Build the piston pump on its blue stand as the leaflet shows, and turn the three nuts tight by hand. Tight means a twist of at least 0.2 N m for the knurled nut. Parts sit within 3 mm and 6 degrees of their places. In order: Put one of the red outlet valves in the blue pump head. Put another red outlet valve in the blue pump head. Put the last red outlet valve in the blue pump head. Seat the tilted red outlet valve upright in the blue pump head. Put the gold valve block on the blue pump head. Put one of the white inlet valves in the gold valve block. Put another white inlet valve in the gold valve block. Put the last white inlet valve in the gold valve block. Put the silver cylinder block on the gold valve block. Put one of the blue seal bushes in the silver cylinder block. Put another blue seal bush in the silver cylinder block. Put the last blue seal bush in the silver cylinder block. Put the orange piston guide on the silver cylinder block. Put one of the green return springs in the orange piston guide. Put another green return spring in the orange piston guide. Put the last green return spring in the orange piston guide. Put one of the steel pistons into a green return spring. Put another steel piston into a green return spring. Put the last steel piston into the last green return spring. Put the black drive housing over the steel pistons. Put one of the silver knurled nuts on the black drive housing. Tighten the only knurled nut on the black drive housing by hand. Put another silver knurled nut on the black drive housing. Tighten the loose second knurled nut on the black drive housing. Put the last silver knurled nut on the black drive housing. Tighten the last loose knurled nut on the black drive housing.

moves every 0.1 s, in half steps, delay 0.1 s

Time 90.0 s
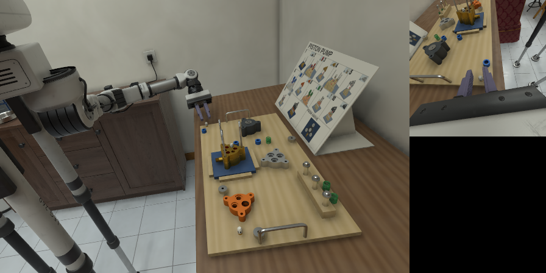C532 R489616469520555419403500476023e397579473

R500512500
R498522500500498502500
R498524498
R500518500500500500486
R500510500
hold
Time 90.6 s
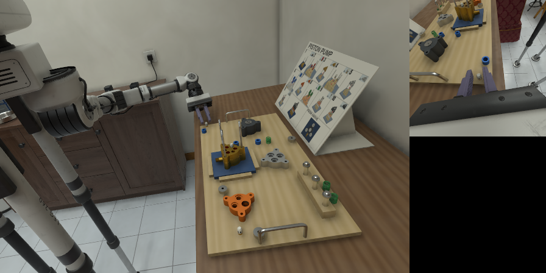C532 R489620469520555419403499475023e397581473

hold
hold
R500500500500500500497
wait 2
R500496498
R503478492
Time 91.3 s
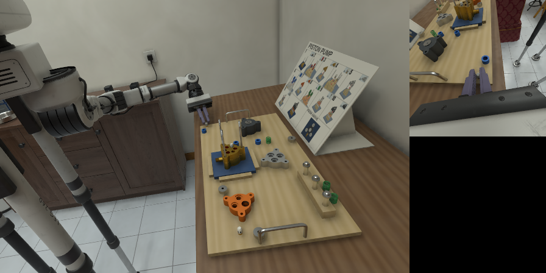C532 R489620469520555419403500476010e397581472

R509460481500502500500
R523450448500506500500
R537450416500512500500
R544452397500516500500
R542452392500518500500e541482507
